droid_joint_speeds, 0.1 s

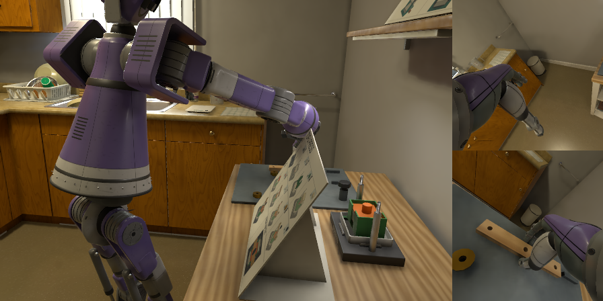R joints 75 34 -85 43 106 -36 -37, 614 -253 885, 0 1 -100, 85 53 1, 38, tips 15 21 124, 24 73 125, 6 74 125, -10 40 66. L joints 51 44 -23 121 43 -101 38, 463 227 1122, 0 0 -100, -100 0 0, 96, tips 15 12 123, 21 -106 124, 4 -106 125, -13 -107 122. Torso joints 528. Base. Camera -619 -858 1356, 75 59 -29, 62 -79 2

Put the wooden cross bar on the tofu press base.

[0.00, 0.00, 0.00, 0.00, 0.00, 0.00, 0.00, 0.68, 0.001, 0.012, 0.000, 0.000, -0.028, 0.000, 0.000, -0.020, 0.000, 0.000, 0.000, 0.000, 0.00, 0.00, 0.00, 0.00, 0.00, 0.00, 0.00, 0.00, 0.000, 0.000, 0.000, 0.000, 0.000, 0.000, 0.000, 0.000, 0.000, 0.000, 0.000, 0.000, 0.000, 0.000, 0.000, 0.00]
